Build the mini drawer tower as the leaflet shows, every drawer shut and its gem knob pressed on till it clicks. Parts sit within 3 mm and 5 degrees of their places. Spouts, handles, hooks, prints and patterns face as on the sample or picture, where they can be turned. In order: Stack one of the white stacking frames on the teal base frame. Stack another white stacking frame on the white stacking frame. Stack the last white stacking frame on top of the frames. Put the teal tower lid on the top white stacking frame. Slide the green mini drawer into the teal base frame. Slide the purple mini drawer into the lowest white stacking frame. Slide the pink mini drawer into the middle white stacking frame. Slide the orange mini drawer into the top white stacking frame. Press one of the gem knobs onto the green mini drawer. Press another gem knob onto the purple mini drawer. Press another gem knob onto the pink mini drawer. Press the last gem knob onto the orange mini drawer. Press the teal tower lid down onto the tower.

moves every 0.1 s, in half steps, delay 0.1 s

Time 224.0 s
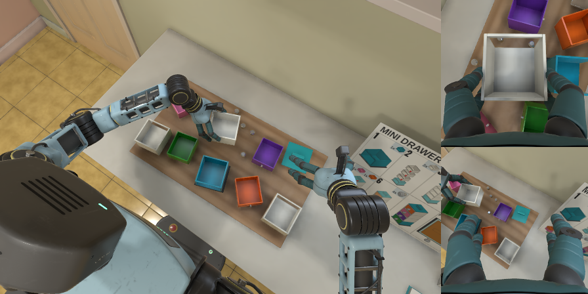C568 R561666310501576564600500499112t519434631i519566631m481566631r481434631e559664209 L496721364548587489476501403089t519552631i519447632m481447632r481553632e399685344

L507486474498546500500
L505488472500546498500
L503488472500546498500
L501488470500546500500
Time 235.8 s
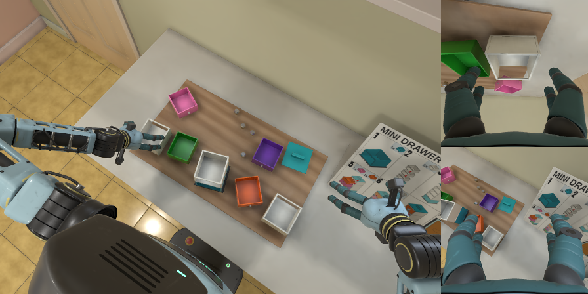C568 R584666293501577564600500499112t519434631i519566631m481566631r481434631e582664193 L432727358523585548411499545109t518563631i519438631m481437631r481562631e366627315

L502572498498500500500
L500564498
L498548498t500495500i500505500m500505500r500495500
L500526498t500488500i500511500m500511500r500489500
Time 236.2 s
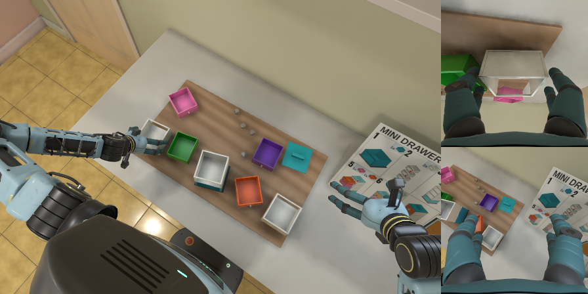C568 R584666293501577564600500499112t519434631i519566631m481566631r481434631e582664193 L433738358524585547411500545108t518562631i519438631m481437631r481562631e366638316

Lt500494500i500504500m500504500r500496500
L500502498t500492501i500514502m500514502r500486502
Lt500479502i500535501m500534501r500467501
Lt500465499i500554493m500554493r500447493
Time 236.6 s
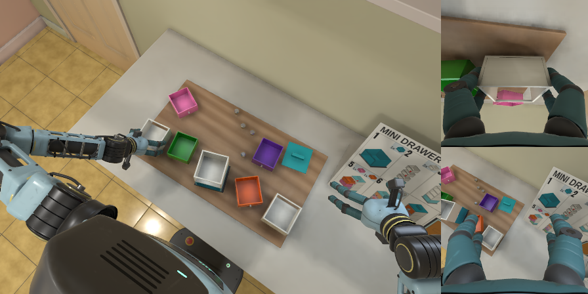C568 R584666293501576564600500499112t519434631i519566631m481566631r481434631e582664193 L433741358523585547411500545093t518555631i519445632m481446632r481554632e366642316

Lt500464498i500555491m500554491r500445491
hold
Lm500554491
hold
L498498498
L498484498
L498468498500500498500
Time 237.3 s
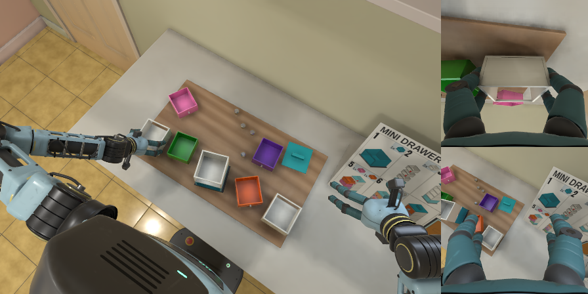C568 R584666293501576564600500499112t519434631i519566631m481566631r481434631e582664193 L433741358524585547411500545089t518553631i519447632m481447632r481552633e366641316

L500456500498496498500
L500452500496492496500
L500458500494482494500
L498464502490476492500
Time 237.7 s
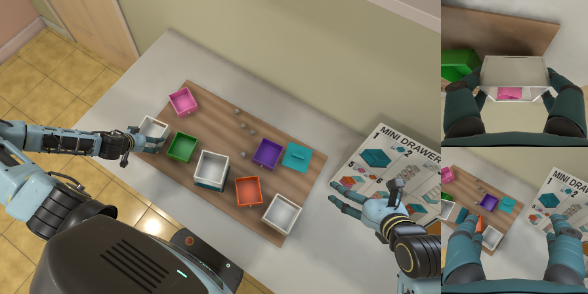C568 R584666293501576564600500499112t519434631i519566631m481566631r481434631e582664192 L433733358523586546409502542089t518553631i519447632m481447632r481552633e366635316

L498472504488468491500
L500476504486462489500
L502482502483460487500
L506484502483458487500
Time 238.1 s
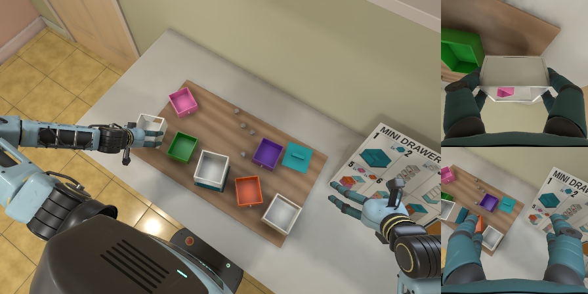C568 R584666293501577564600500499112t519434631i519566631m481566631r481434631e582664193 L433729359519588544403510523089t518553631i519447632m481447632r481552633e366631316

L512486499484458489500
L516486499484458489500
L520488497484460489500
L522488495484458489500
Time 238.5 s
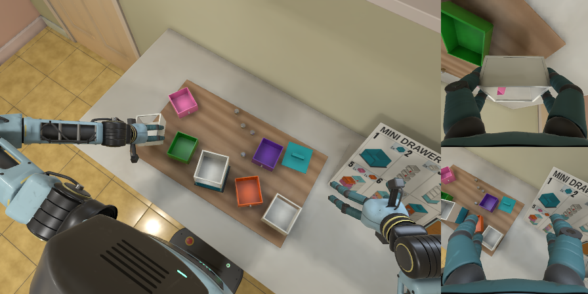C568 R584666293501576564600500499112t519434631i519566631m481566631r481434631e582664193 L435726359515591539402518496089t518553631i519447632m481447632r481552633e366633316

L526488495484458491500
L528488493484458491500
L530488493486458491500
L530488493486458493500
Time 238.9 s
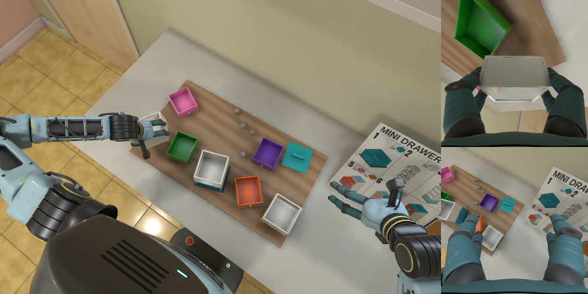C568 R584666293501577564600500499112t519434631i519566631m481566631r481434631e582664193 L439724358512594533408522469089t518553631i519447632m481447632r481552633e367640317

L532486493484458493500
L532486491484458493500
L532484491484458495500
L532482489484458497500
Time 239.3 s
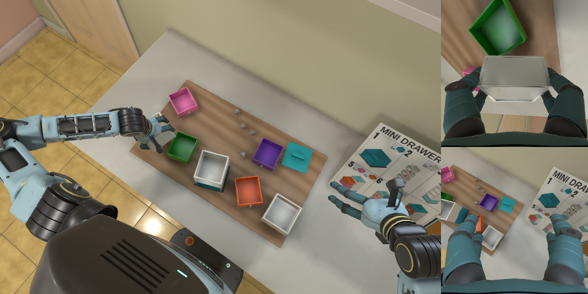C568 R584666293501577564600500499112t519434631i519566631m481566631r481434631e582664193 L445722357508596526420522444089t518553631i519447632m481447632r481552633e370648319

L532482489484456497500
L532480489484456497500
L532478489484456499500
L532478489484458499500
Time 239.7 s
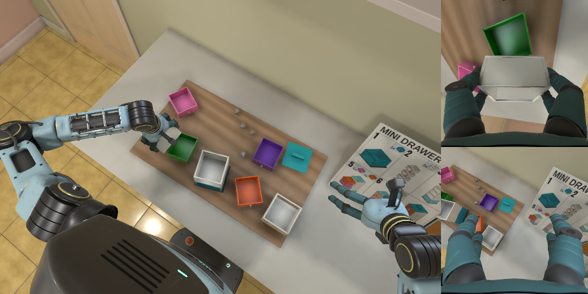C568 R584666293501577564600500499112t519434631i519566631m481566631r481434631e582664193 L450719355504598517439516422089t518553631i519447632m481447632r481552633e375658321

L530478489484458501500
L529478487486456501500
L529476487486456503500
L527476487486456503500
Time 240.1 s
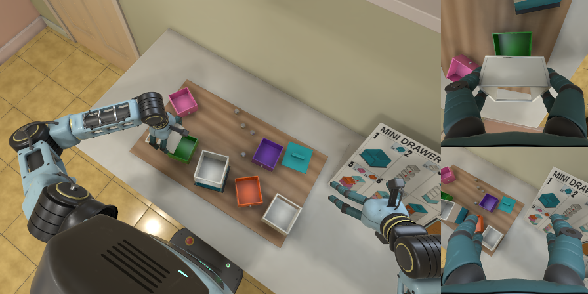C568 R584666293501577564600500499112t519434631i519566631m481566631r481434631e582664192 L456715353500600508462508408089t518553631i519447632m481447632r481552633e382665324

L527476487484456505500e547520522
L527476487484456505500e543502528
L527476487484458507500e541488532
L527476487486458509500e537480532
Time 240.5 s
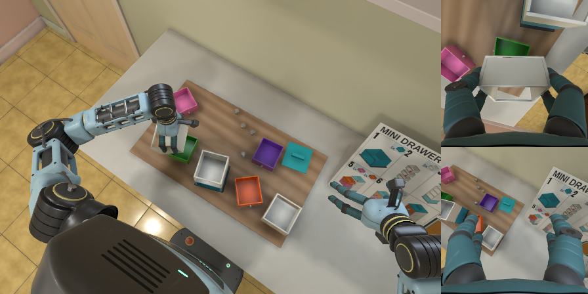C568 R584666293501576564600500499112t519434631i519566631m481566631r481434631e582664192 L461711351497600498488498401089t518553631i519447632m481447632r481552633e390669328

L527478487486458509500e535478531
L525478487486456509500e535474531
L525480485486456509500e533472529
L525480485486456511500e535472527
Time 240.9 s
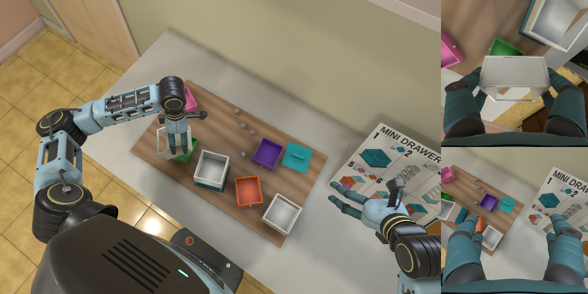C568 R584666293501576564600500499112t519434631i519566631m481566631r481434631e582664192 L466708348493599488515489402089t518553631i519447632m481447632r481552633e396665334

L527482485487458513500e535474525
L529484485487458513500e537470524
L529488485489458514500e535470523
L531490485489458514500e537474520
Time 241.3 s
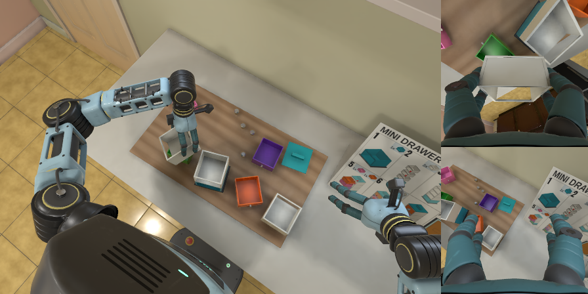C568 R584666293501576564600500499112t519434631i519566631m481566631r481434631e582664192 L471705346490597478541484410089t518553631i519447632m481447632r481552633e402660338

L531492483489458514500e537480516
L533494481489458514500e539484514
L533496481489458516500
L535500480491458516500
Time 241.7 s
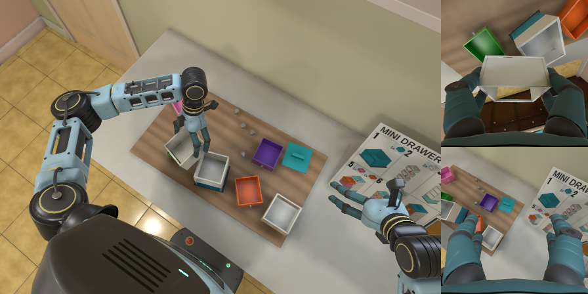C568 R584666293501576564600500499112t519434631i519566631m481566631r481434631e582664192 L477704343488594468564483425089t518553631i519447632m481447632r481552633e409656342

L537502478491458518500
L537506478491460518500e544496506
L539508476491460520500e544496504
L539510478491460520500e544498502
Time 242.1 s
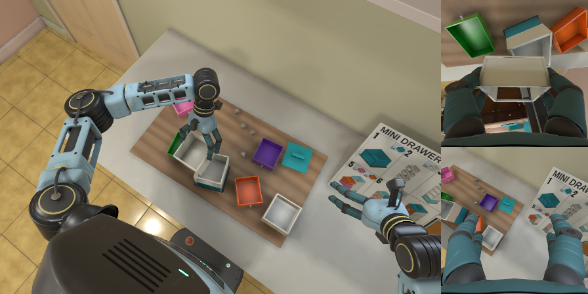C568 R584666293501576564600500499112t519434631i519566631m481566631r481434631e582664192 L484704339486590459583488445089t518553631i519447632m481447632r481552633e416657343

L539510478493462518500t500465498m500553491r500447491e542508498
L535510478493466518500e540508496
L527510481495472514500
L519508485496480510500
